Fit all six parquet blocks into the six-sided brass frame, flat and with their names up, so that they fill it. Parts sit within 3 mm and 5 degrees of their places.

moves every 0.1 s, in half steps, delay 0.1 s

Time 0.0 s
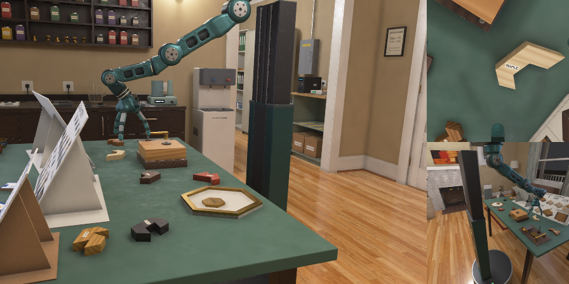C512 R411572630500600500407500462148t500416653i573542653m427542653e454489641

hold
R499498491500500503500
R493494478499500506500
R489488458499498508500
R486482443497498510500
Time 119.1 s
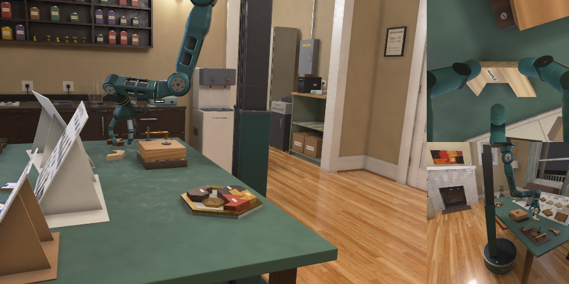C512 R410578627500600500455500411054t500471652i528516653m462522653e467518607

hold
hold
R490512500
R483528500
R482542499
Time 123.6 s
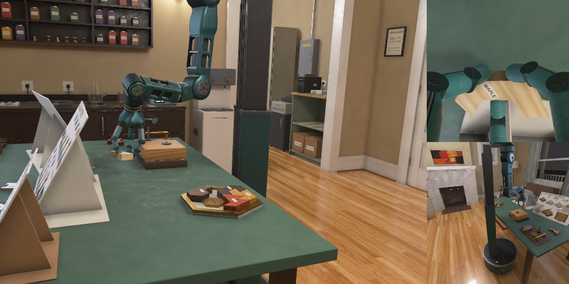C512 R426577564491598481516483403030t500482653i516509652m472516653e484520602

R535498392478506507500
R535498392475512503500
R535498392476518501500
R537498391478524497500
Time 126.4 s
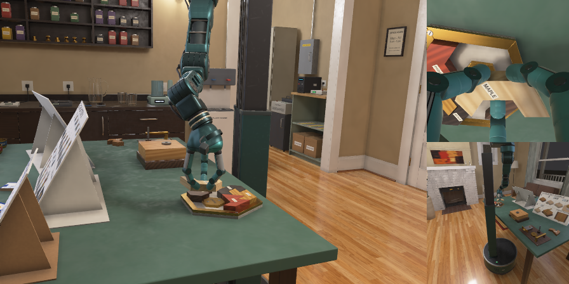C512 R497578481499600503417498556030t500482653i516509652m472516653e486502553

R521518492494518499500
R511516495497508500500
hold
hold
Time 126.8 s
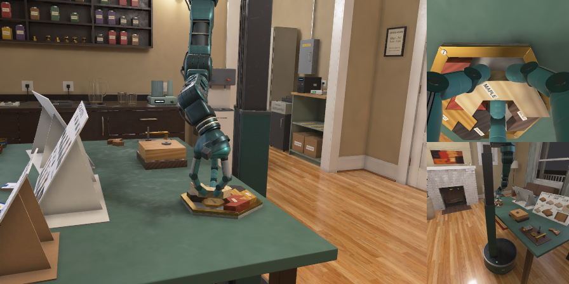C512 R500581480500600501422499563030t500482653i516509652m472516653e487503554

hold
R500500503
hold
hold
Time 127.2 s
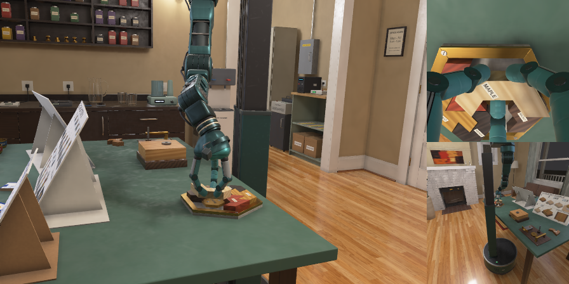C512 R500581480500600500422499562030t500482653i516509652m472516653e487503554

R500498500e500510503
Re500520507
R500498500e500528507
Re500530507
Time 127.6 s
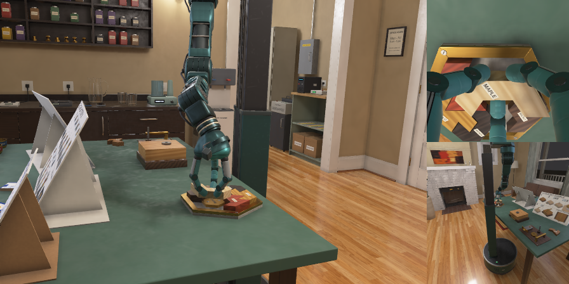C512 R500581480500600500422500562030t500482653i516509652m472516653e487505554

Re500534507
Re500538507
Re500542507
Re499544506
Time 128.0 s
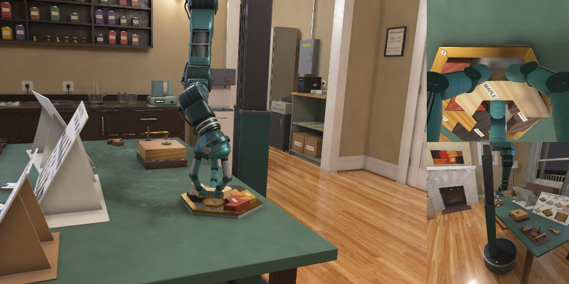C512 R500581480500600500422500562030t500482653i516509652m472516653e487512556

Re501546504
Re500546503
Re500544500
Re499542498
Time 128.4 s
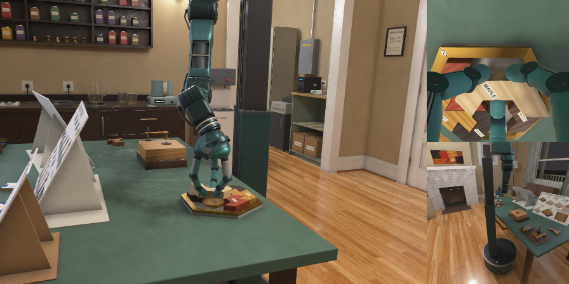C512 R500581480500600500422500562030t500482653i516509652m472516653e487521557

Re500542497
Re499542496
Re501542494
Re500540493
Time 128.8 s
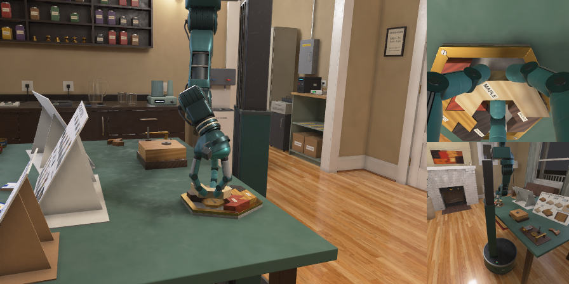C512 R500581480500600500422500562030t500482653i516509652m472516653e487530557

Re500534493
Re500528493
Re500524493
R500502500e499522496
